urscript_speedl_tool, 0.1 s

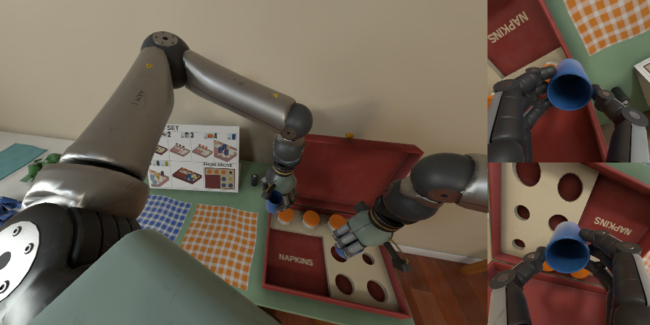R 307 516 181, 0 100 1, -97 0 -23, 52, tips 0 -37 145, 23 22 146, 0 32 146, -23 23 146. L 108 514 328, -1 100 0, -74 -1 67, 52, tips 0 36 145, 23 -25 146, 0 -33 146, -23 -22 146. Base. Head 32 46. Camera 682, 0 72 70, 100 0 0

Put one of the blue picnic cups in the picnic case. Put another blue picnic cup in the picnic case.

speedl(in_tool([0.001, -0.003, 0.001, 0.00, 0.00, 0.00]), a=5) # right
rq_move(181) # right
set_thumb([0.000, 0.000, 0.000]) # right
set_index([0.000, 0.000, 0.000]) # right
set_middle([0.000, 0.000, 0.000]) # right
set_ring([0.000, 0.000, 0.000]) # right
speedl(in_tool([-0.002, -0.003, 0.000, 0.00, 0.00, 0.00]), a=5) # left
rq_move(180) # left
set_thumb([0.000, 0.000, 0.000]) # left
set_index([0.000, 0.000, 0.000]) # left
set_middle([0.000, 0.000, 0.000]) # left
set_ring([0.000, 0.000, 0.000]) # left
set_base([-0.001, -0.191, -0.21])
set_head([0.00, 0.00])
